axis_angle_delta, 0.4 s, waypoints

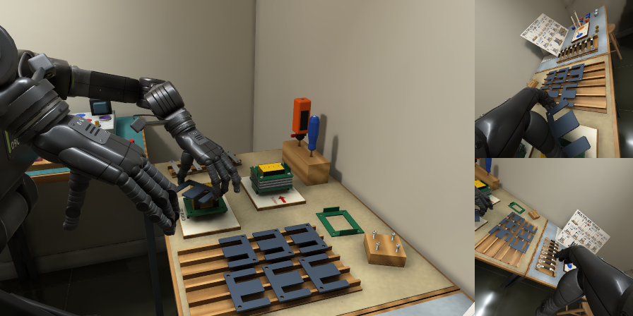R 356 -380 275, 0 0 -100, 100 0 0, 96, tips 15 -12 123, 21 106 124, 4 106 125, -13 107 122, -28 104 102. L 463 -44 116, 6 -6 -100, -76 65 -8, 91, tips 15 24 117, 21 -82 126, 3 -82 126, -13 -117 116, -28 -113 96. Base. Camera 455 -765 529, 10 90 -42, 99 -11 0

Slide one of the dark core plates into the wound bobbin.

right position: 0.0 0.0 0.0
left position: 0.2 9.2 0.0; rotation: 0.01 0.00 1.00 29.1; gripper: 7.7; thumb: -0.1 -0.3 0.1; index: -0.1 1.0 -0.1; middle: 0.0 0.8 -0.2; ring: 0.0 0.0 0.0; little: 0.0 -0.1 -0.1
base: 0.0 0.0 0.0
